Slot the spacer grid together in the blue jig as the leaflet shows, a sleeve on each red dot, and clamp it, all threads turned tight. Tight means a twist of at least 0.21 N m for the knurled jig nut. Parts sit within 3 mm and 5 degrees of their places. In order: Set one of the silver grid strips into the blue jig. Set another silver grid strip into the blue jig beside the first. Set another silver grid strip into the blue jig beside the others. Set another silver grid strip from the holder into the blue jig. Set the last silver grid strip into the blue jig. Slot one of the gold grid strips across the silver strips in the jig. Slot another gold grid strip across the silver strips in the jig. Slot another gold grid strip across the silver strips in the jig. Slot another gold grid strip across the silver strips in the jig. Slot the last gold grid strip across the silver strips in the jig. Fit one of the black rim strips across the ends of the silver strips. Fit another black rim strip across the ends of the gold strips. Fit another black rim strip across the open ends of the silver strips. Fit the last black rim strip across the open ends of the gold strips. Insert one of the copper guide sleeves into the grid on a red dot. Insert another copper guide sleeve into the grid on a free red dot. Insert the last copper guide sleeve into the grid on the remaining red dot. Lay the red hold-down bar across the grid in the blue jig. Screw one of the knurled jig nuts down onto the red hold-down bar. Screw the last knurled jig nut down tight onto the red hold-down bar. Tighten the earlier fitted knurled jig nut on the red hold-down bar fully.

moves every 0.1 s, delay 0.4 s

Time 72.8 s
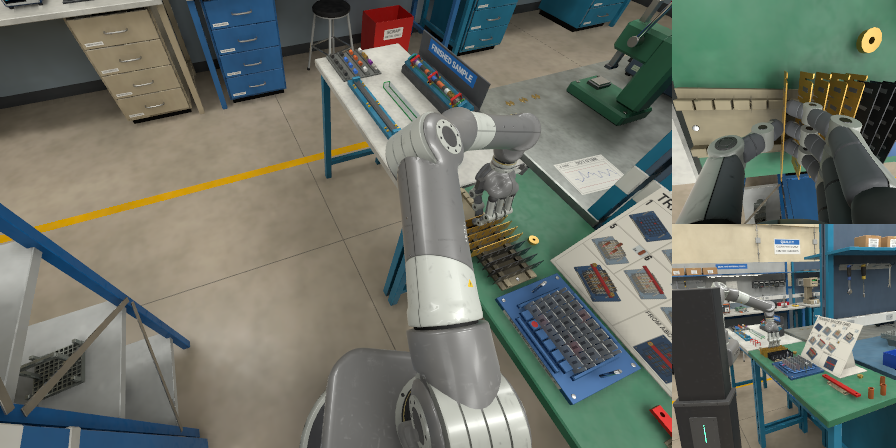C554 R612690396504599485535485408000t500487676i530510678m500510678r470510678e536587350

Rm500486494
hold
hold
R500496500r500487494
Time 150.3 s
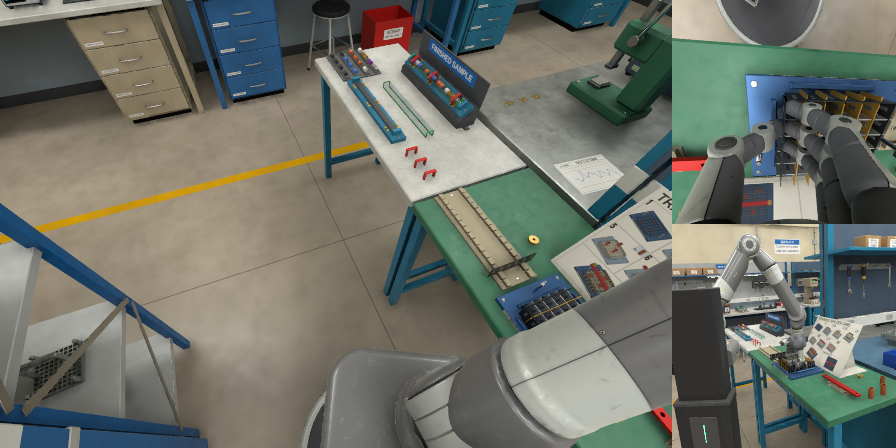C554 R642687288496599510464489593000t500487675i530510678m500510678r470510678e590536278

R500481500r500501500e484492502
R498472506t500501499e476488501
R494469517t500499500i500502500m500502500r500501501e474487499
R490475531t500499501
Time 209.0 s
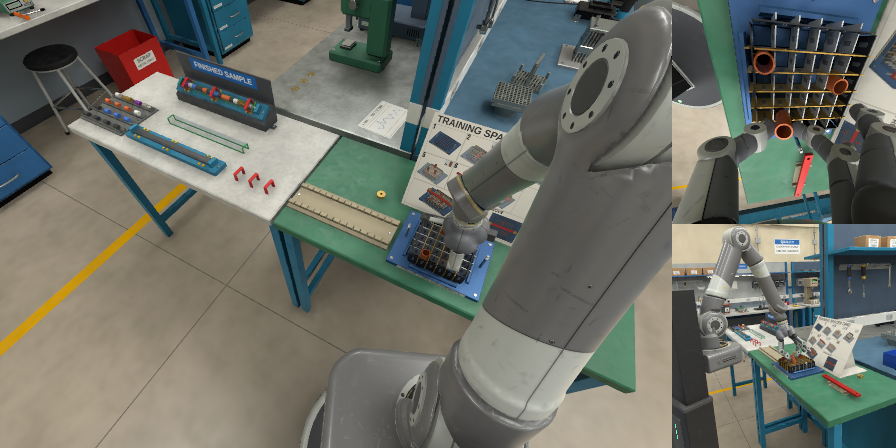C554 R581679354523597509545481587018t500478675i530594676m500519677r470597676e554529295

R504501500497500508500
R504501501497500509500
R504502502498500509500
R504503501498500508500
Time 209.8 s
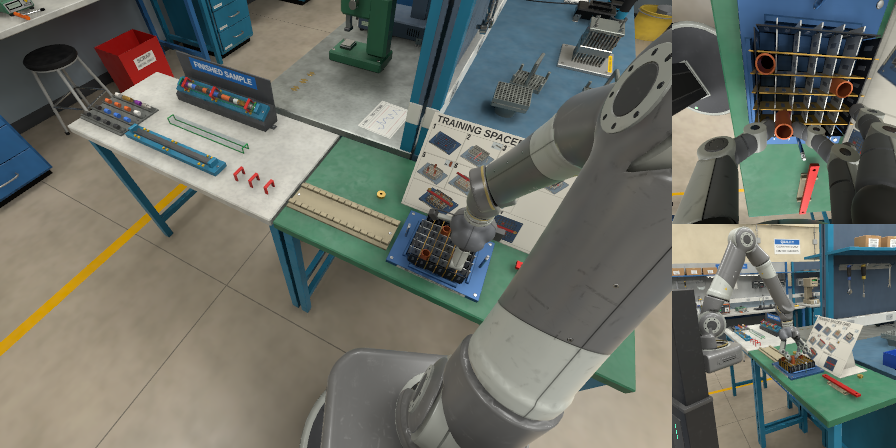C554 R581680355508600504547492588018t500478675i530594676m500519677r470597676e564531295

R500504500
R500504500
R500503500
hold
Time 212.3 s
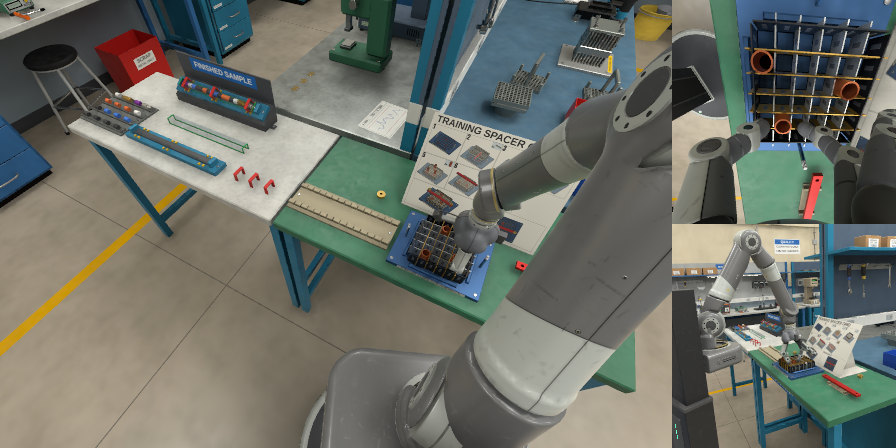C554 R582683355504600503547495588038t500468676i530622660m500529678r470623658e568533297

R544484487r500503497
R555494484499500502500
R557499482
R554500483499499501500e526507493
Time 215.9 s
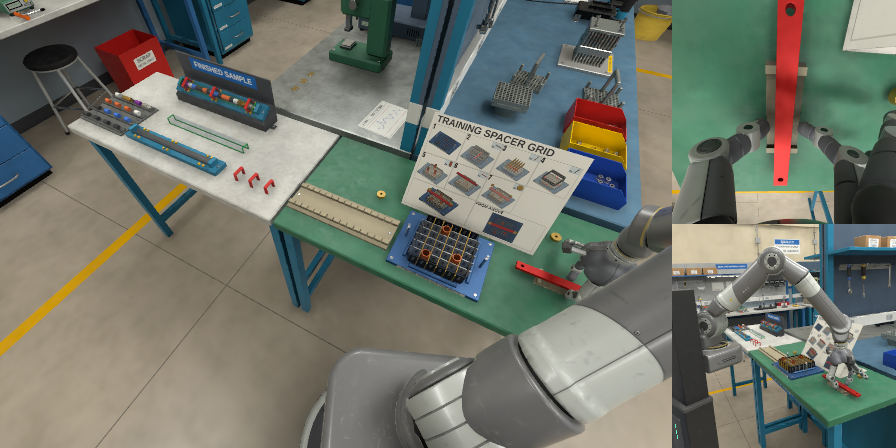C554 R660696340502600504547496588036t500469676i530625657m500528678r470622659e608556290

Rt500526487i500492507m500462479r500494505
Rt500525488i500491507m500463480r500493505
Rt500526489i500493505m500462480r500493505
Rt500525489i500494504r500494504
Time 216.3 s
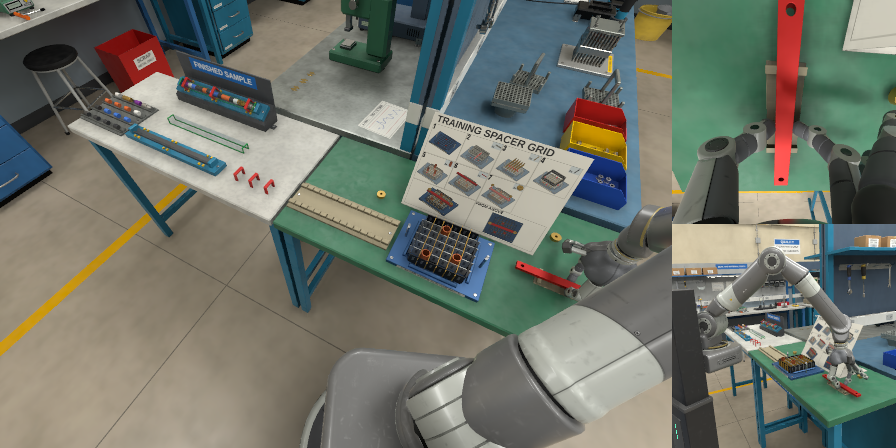C554 R660696340502600504547496588020t500477676i530624658m500520677r470621661e608556290

Ri500494504r500493504
Ri500494504r500493504
Ri500494504r500493504
R500493500r500493504
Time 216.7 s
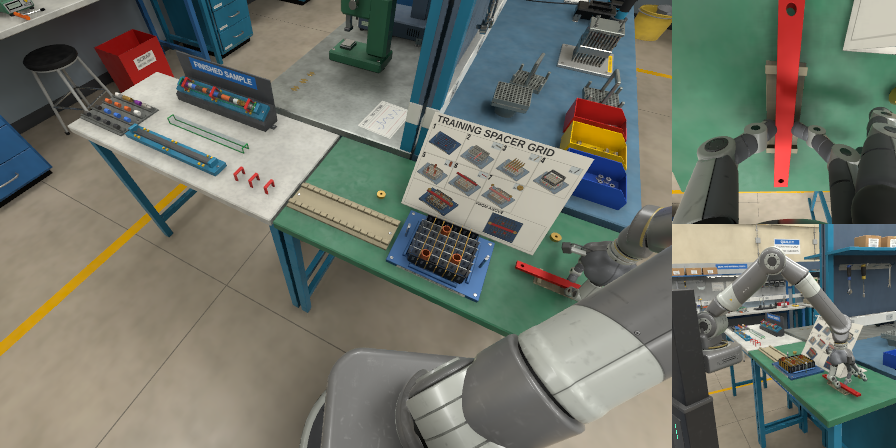C554 R660696340502600504547496588017t500479674i530613667m500519677r470612667e608556290

R500483500i500498501r500493503
R499471500
R499460500r500496502e486481488
R491458501i500499501r500496502e482478489
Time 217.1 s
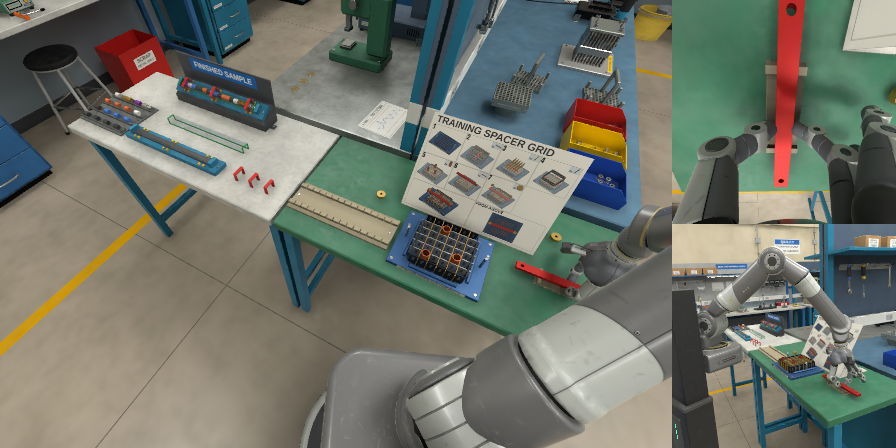C554 R660696340502600504547496588017t500479674i530606672m500519677r470605672e608556290

R477465503499500501500e476477494
R463477507e475480498
R455490508498500501500i500503498e476484501
R453497507i500505497
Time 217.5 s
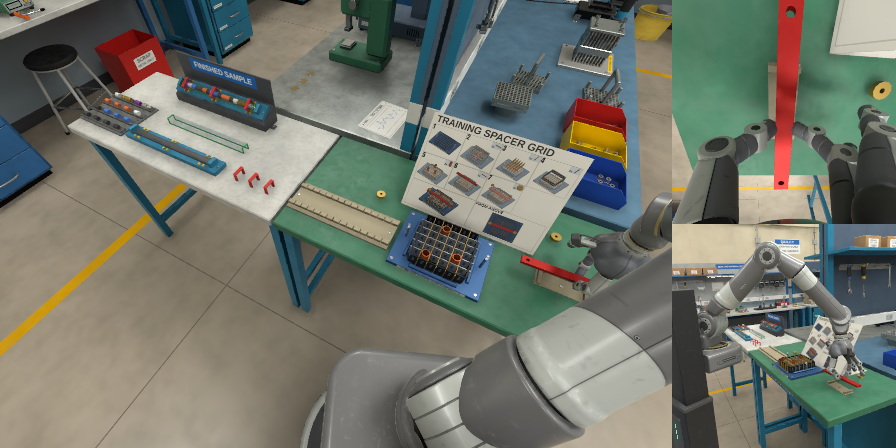C554 R660684340502600504547496588017t500479674i530603673m500519677r470598675e604549287

R453499509499500501500
R453499511499500501500
R453500512
R453500514
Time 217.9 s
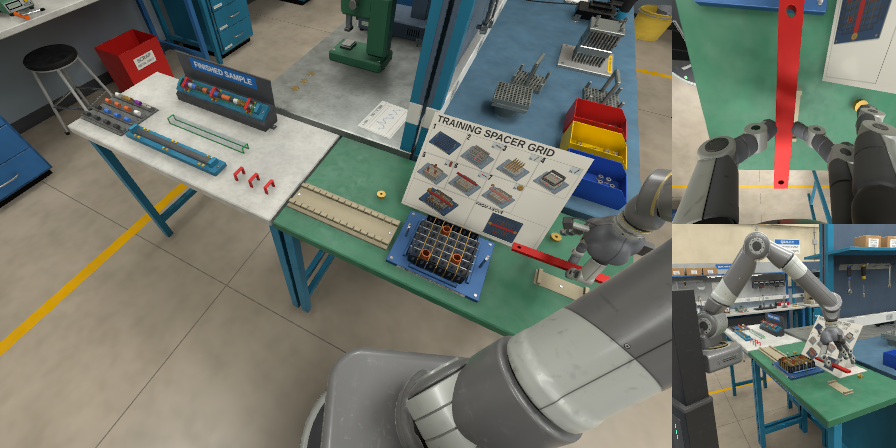C554 R646673342501600502547497588017t500479674i530603673m500519677r470595676e593540285

R454499515
R455499517
R456500520
R457500522501500500500
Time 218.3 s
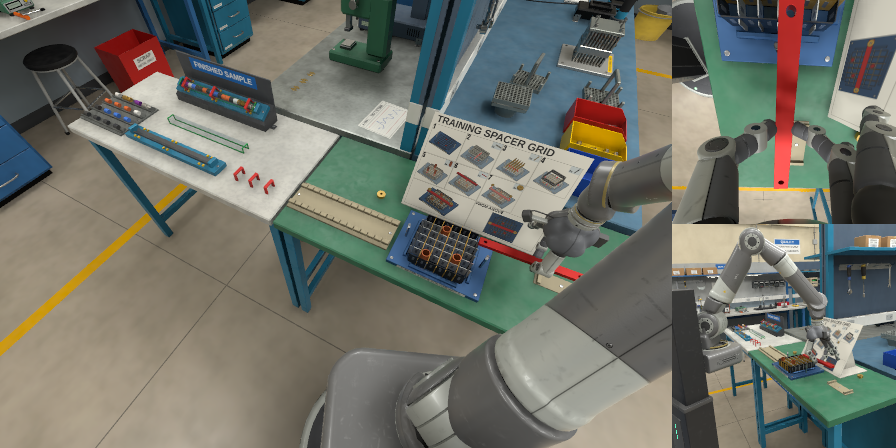C554 R624673347501600501547498588017t500479674i530608670m500519677r470594676e583535287

R458499523
R459500522501500500500
R462503521502500500500
R470508517e496504511
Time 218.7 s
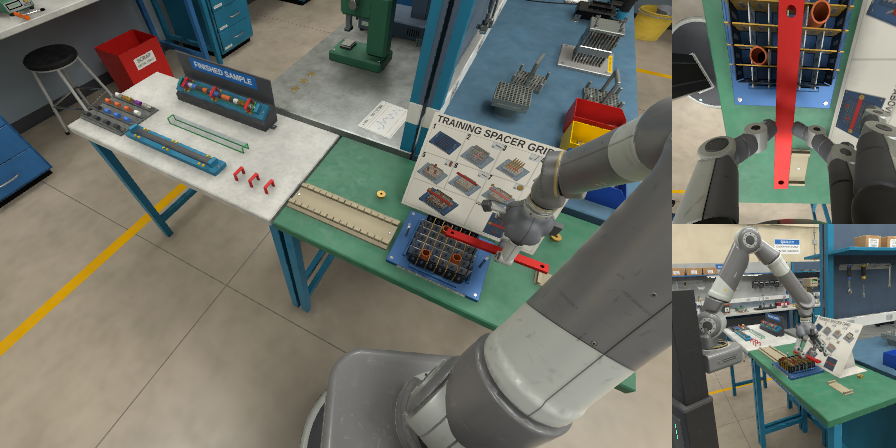C554 R604673354501600501547499588017t500479674i530608670m500519677r470594676e575533291

R483512510e502506512
R493511504e503505509
R498506501
hold
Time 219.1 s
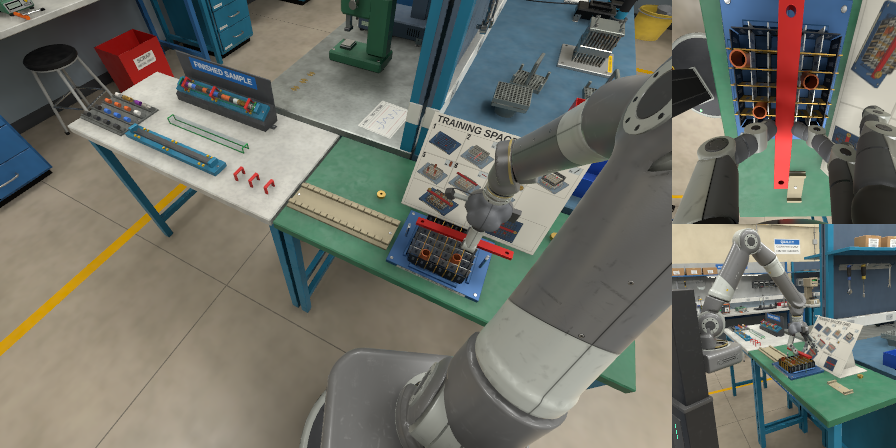C554 R586674364502600503548497588017t500479674i530608670m500519677r470594676e568533296

hold
hold
hold
R500500499501500501500
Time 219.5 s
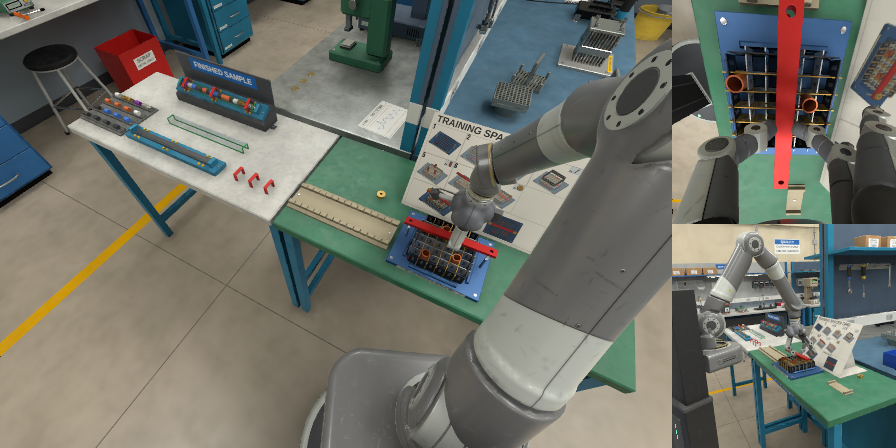C554 R581678367502600503547496588017t500479674i530608670m500519677r470594676e569535300

R499502499502500503500
R499503499502500503500
R500504499
R500503500
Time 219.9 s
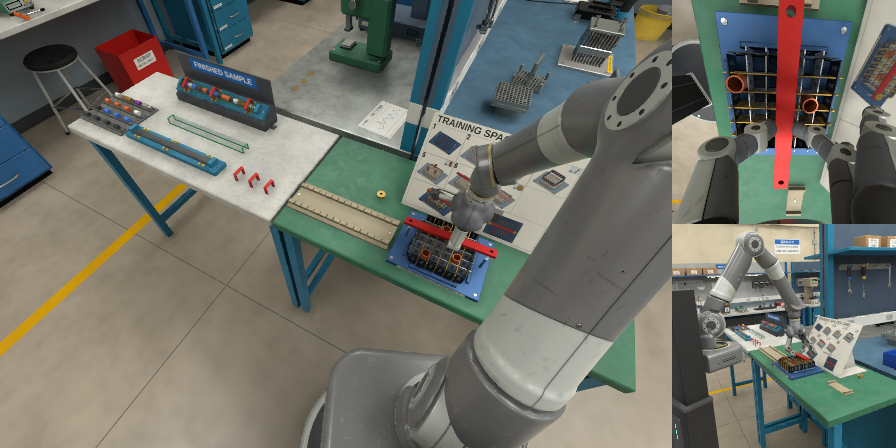C554 R581678367501600504547496588017t500479674i530608670m500519677r470594676e569535300

R501502500
hold
hold
R499499501
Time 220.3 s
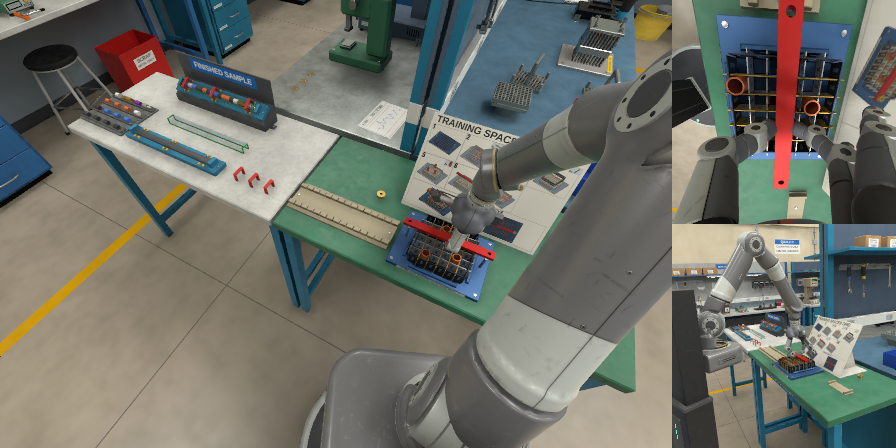C554 R580680367498600506548496588017t500479674i530608670m500519677r470594676e571535300

hold
R499500500
R499500499
R499500499
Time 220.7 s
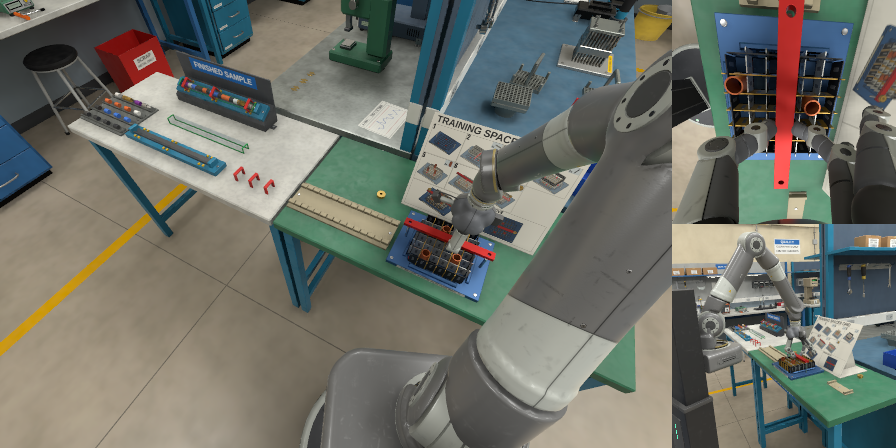C554 R581680367498600506548496588017t500479674i530608670m500519677r470594676e571536300

R500500499
R501501499
R501502500
R501504500
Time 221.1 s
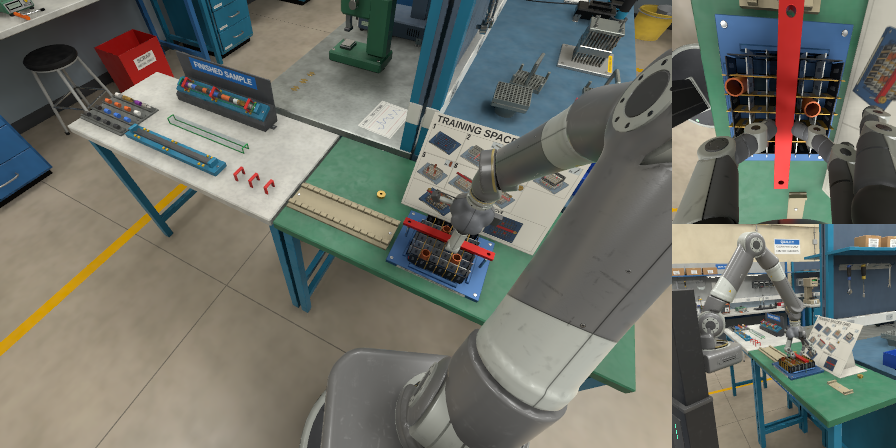C554 R580680367498600506548496588017t500479674i530608670m500519677r470594676e571536300

R500506500
R500500500
hold
hold
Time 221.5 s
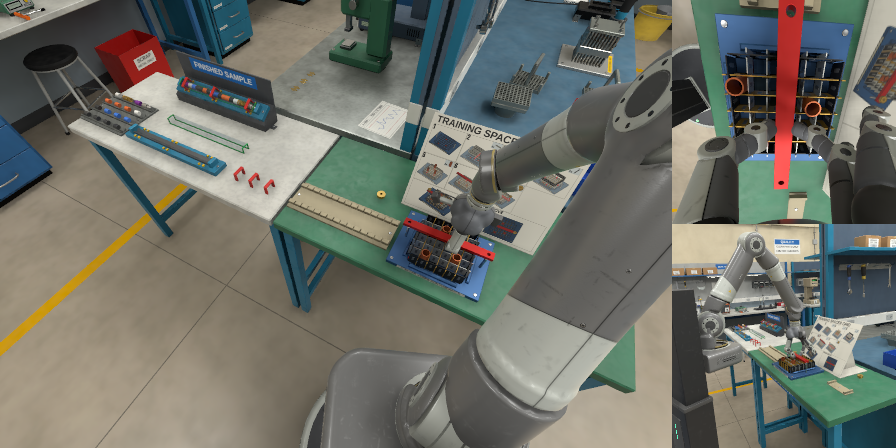C554 R580681367498600506548496588017t500479674i530608670m500519677r470594676e571536300

hold
hold
hold
R500495501
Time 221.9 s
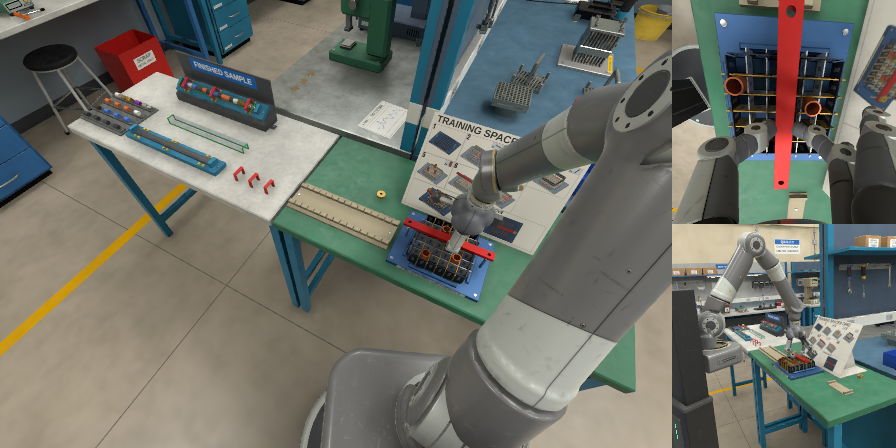C554 R580681367498600506548496588017t500479674i530608670m500519677r470594676e571536300

R499491501
R499491500
R499494500
R500497500
hold
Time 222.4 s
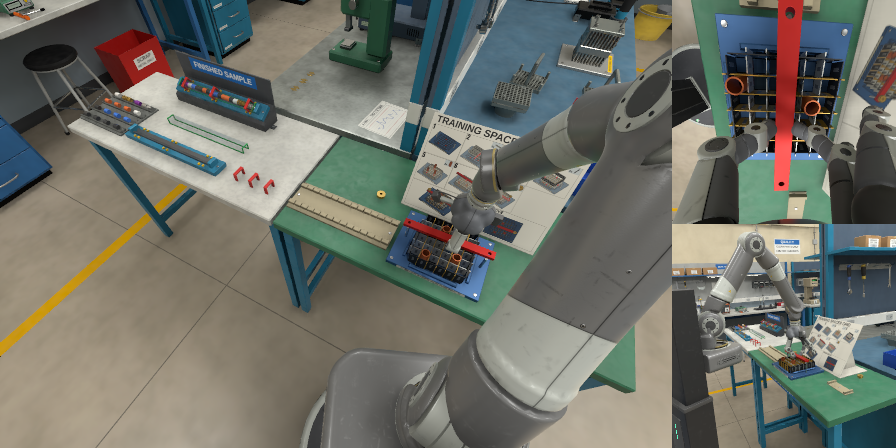C554 R581680367498600506548496588017t500479674i530608670m500519677r470594676e571536300

hold
R500500500500499499500
hold
R500500500500500500500
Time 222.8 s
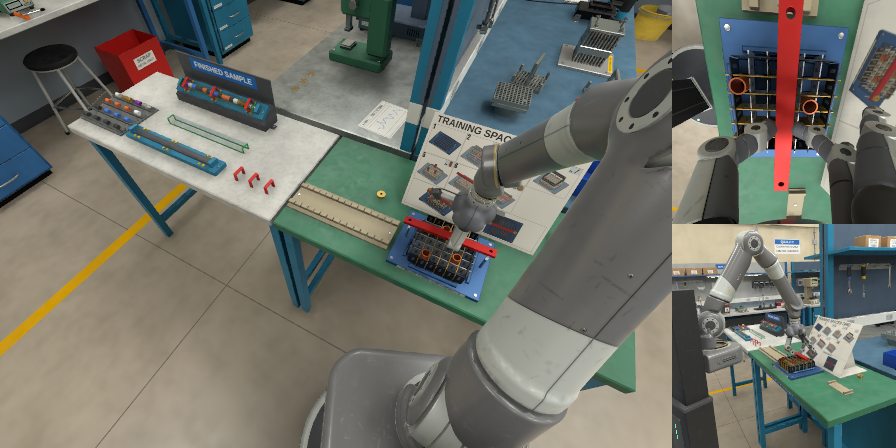C554 R580677367498600506548496588017t500479674i530608670m500519677r470594676e570534298

Rm500461479
hold
hold
R499501499
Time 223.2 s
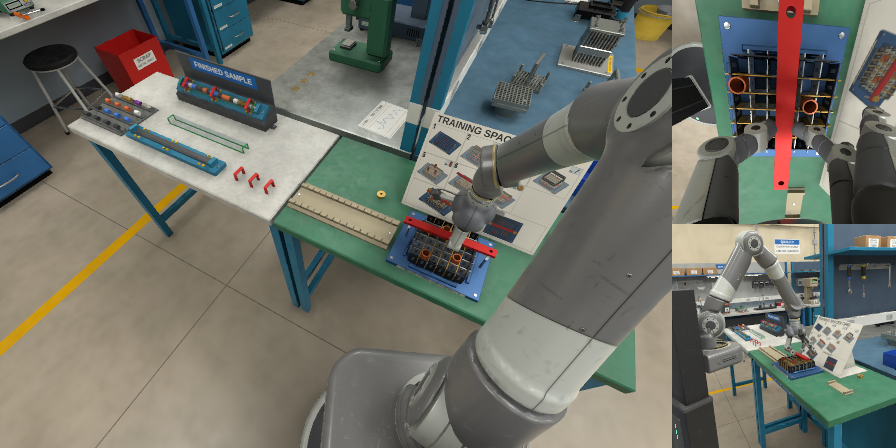C554 R580678367499600506547495588017t500479674i530608670m500519677r470594676e570534298

R500504499501501500500
R500505500502501500500
R500504500
R500503500
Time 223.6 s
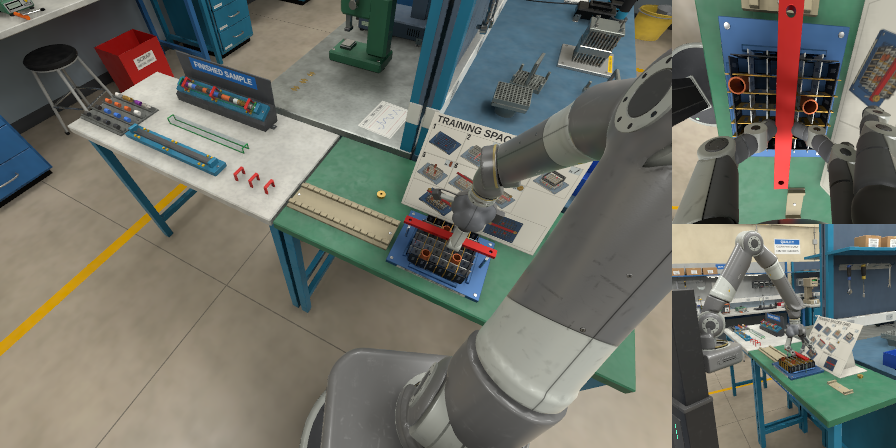C554 R580678367499600506547496588017t500479674i530608670m500519677r470594676e570534299

R501502499
R502501499
R501500500
R500500502
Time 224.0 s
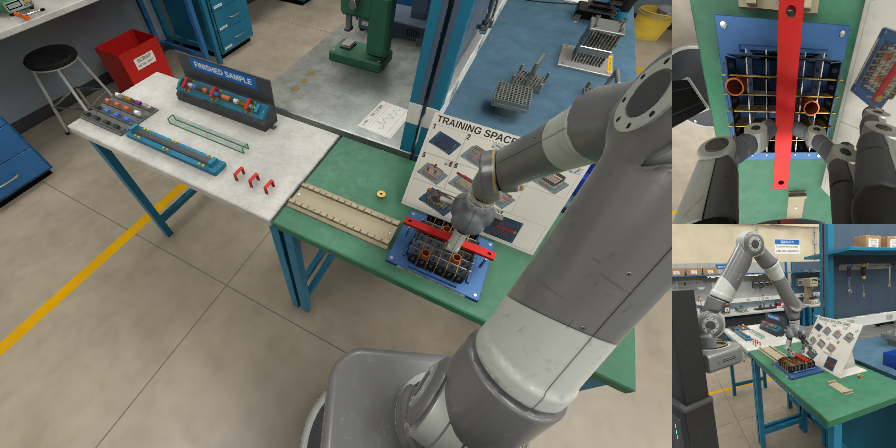C554 R580680367499600507548494588017t500479674i530608670m500519677r470594676e570535299

hold
R499499501
R498500501
R498500500
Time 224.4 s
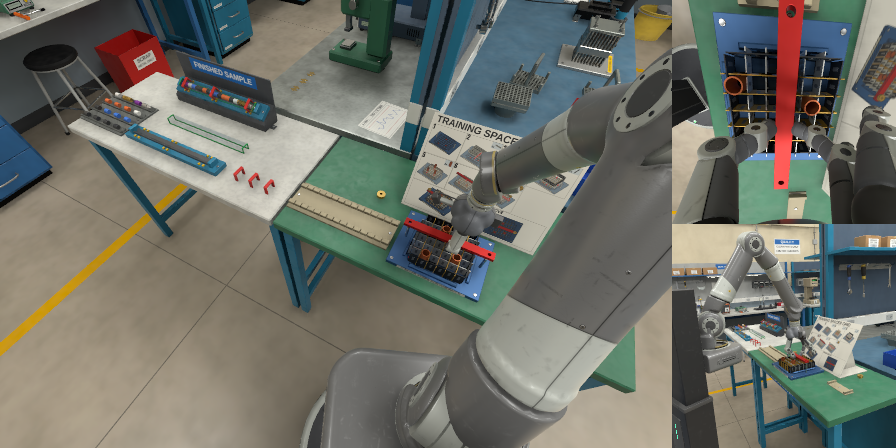C554 R581680367499600507548494588017t500479674i530608670m500519677r470594676e571535300

R498500499
R499500498
R500500498
R501501498
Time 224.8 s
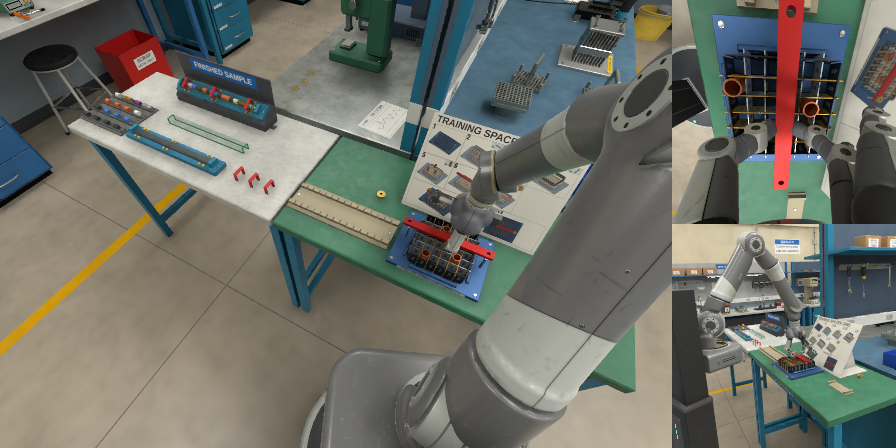C554 R580680367499600507548494588017t500479674i530608670m500519677r470594676e570535300

hold
R501501499
R501502500
R500504501
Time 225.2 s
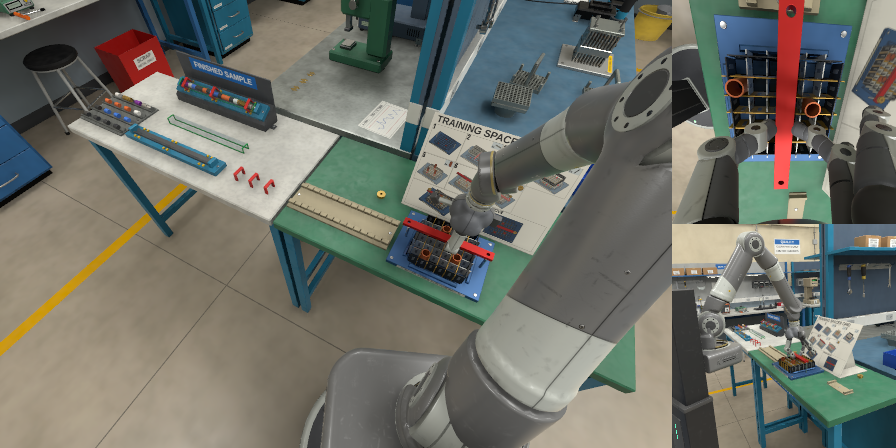C554 R580680367499600507548494588017t500479674i530608670m500519677r470594676e570535300

R500506501
R500499500
hold
hold
hold
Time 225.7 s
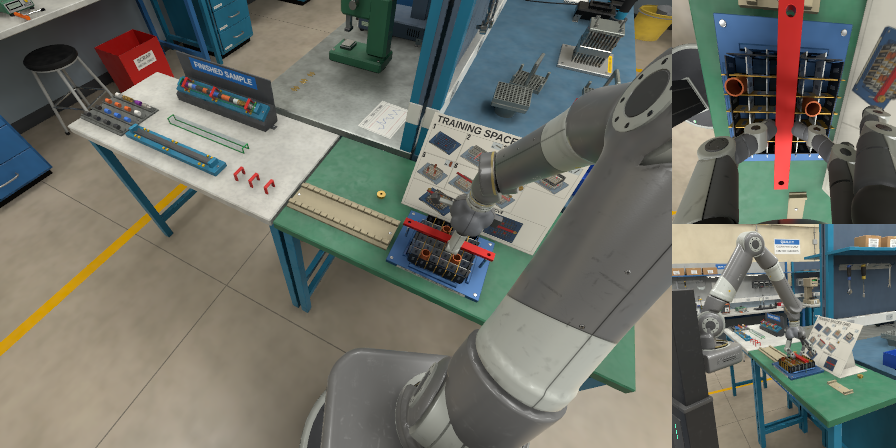C554 R580681367499600508548494588017t500479674i530608670m500519676r470594676e570535300

hold
hold
R500496501
R500492501
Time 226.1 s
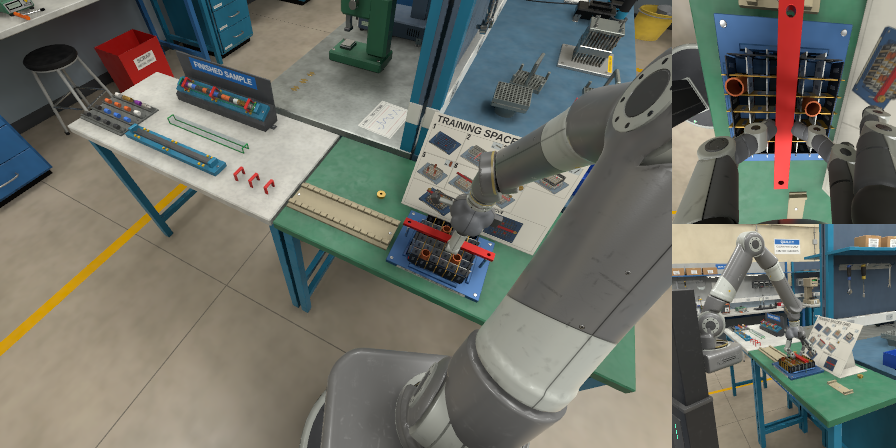C554 R580680367499600507548494588017t500479674i530608670m500519677r470594676e570535300

R500492500
R500496500501500499500
hold
hold
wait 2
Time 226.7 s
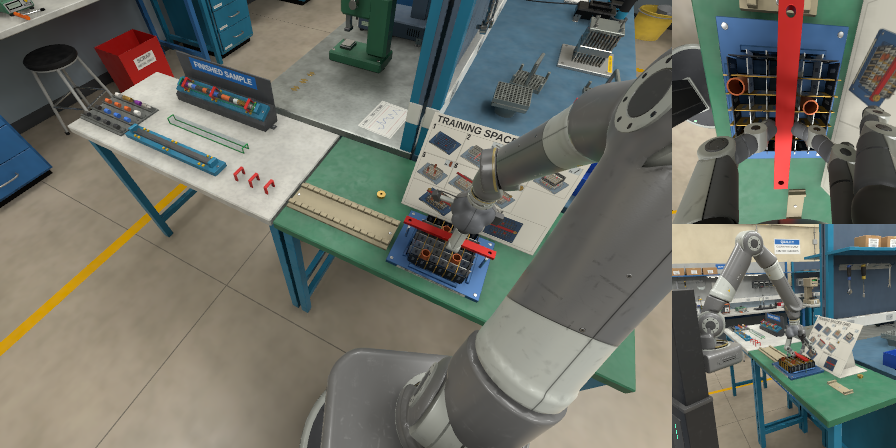C554 R580678367499600507548494588017t500479674i530608670m500519677r470594676e570534298

hold
R500501499
R499503499
R499504500
R500504500500499500500
R501503500
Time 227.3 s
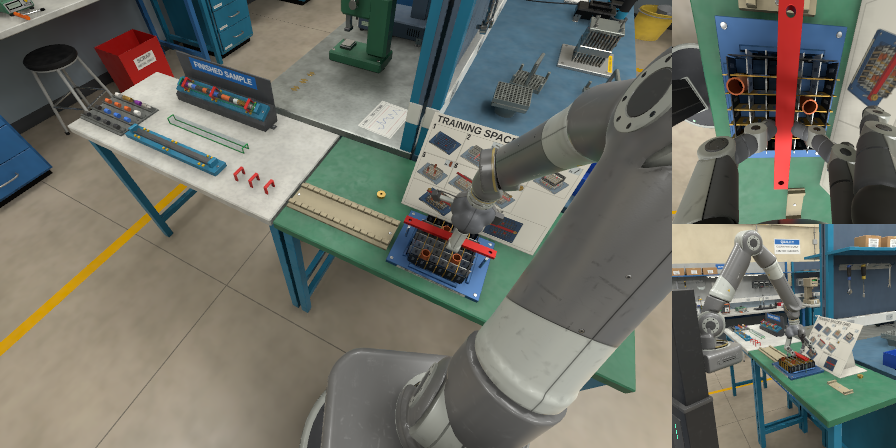C554 R580678367500600508548493588017t500479674i530608670m500519677r470594676e569534298

R501502499
R502501499
R501500500
R500500501
